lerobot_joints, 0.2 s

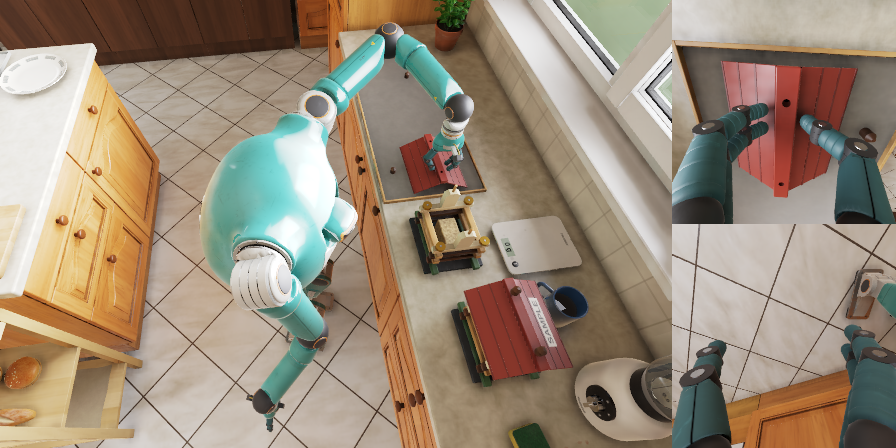R joints 34 1 143 67 164 54 -35, 3 -435 414, 1 0 -100, 0 100 0, 126, tips 0 -75 146, 12 74 147, -12 74 147. L joints 90 85 -73 116 -84 82 -111, 429 303 968, 4 1 -100, -95 -31 -4, 35, tips 0 27 145, 12 -25 147, -12 -25 146. Torso joints 464. Base. Camera 234 -480 1866, -9 49 -86, 98 18 0
{"right_j1.pos": 34.2, "right_j2.pos": 0.6, "right_j3.pos": 143.1, "right_j4.pos": 67.4, "right_j5.pos": 164.3, "right_j6.pos": 53.6, "right_j7.pos": -35.0, "right_grip.pos": 100, "right_thumb_x.pos": 0.0, "right_thumb_y.pos": -74.9, "right_thumb_z.pos": 145.6, "right_index_x.pos": 11.5, "right_index_y.pos": 73.7, "right_index_z.pos": 146.7, "right_middle_x.pos": -11.5, "right_middle_y.pos": 73.7, "right_middle_z.pos": 146.7, "left_j1.pos": 89.9, "left_j2.pos": 85.5, "left_j3.pos": -73.4, "left_j4.pos": 115.7, "left_j5.pos": -83.5, "left_j6.pos": 82.4, "left_j7.pos": -111.0, "left_grip.pos": 28, "left_thumb_x.pos": 0.0, "left_thumb_y.pos": 26.7, "left_thumb_z.pos": 144.9, "left_index_x.pos": 11.5, "left_index_y.pos": -25.1, "left_index_z.pos": 146.5, "left_middle_x.pos": -11.5, "left_middle_y.pos": -25.1, "left_middle_z.pos": 146.3, "t1.pos": 463.8, "forward.pos": 0.0, "left.pos": 0.0, "turn_left.pos": 0.0}

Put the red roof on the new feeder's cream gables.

{"right_j1.pos": 34.2, "right_j2.pos": 0.7, "right_j3.pos": 143.1, "right_j4.pos": 67.4, "right_j5.pos": 164.3, "right_j6.pos": 53.6, "right_j7.pos": -35.0, "right_grip.pos": 100, "right_thumb_x.pos": 0.0, "right_thumb_y.pos": -74.9, "right_thumb_z.pos": 145.6, "right_index_x.pos": 11.5, "right_index_y.pos": 73.6, "right_index_z.pos": 146.8, "right_middle_x.pos": -11.5, "right_middle_y.pos": 73.6, "right_middle_z.pos": 146.8, "left_j1.pos": 89.9, "left_j2.pos": 85.5, "left_j3.pos": -73.4, "left_j4.pos": 115.8, "left_j5.pos": -83.5, "left_j6.pos": 82.4, "left_j7.pos": -111.0, "left_grip.pos": 23, "left_thumb_x.pos": 0.0, "left_thumb_y.pos": 22.7, "left_thumb_z.pos": 144.9, "left_index_x.pos": 11.5, "left_index_y.pos": -20.1, "left_index_z.pos": 146.5, "left_middle_x.pos": -11.5, "left_middle_y.pos": -21.1, "left_middle_z.pos": 146.3, "t1.pos": 463.8, "forward.pos": -0.1, "left.pos": -0.1, "turn_left.pos": 0.0}
